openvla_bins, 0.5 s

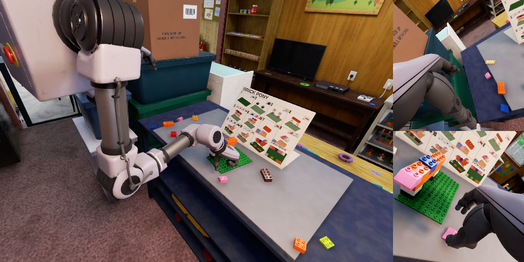R 120 151 833, -6 84 54, 89 -20 41, 58, tips 15 11 124, 24 83 125, 5 84 125, -11 40 67, -27 38 59. L -275 -331 1036, -5 84 53, -65 38 -66, 96, tips 15 12 123, 26 -105 124, 5 -106 125, -16 -106 122, -40 -102 103. Base. Camera 642, 5 -84 -53

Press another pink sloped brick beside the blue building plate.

126 147 120 125 163 149 153 128 128 128 128 128 128 128 128 128 128 128 128 128 128 128 128 128 128 128 128 128 255 128 128 128 128 128 128 128 128 128 128 128 128 128 128 128 128 128 128
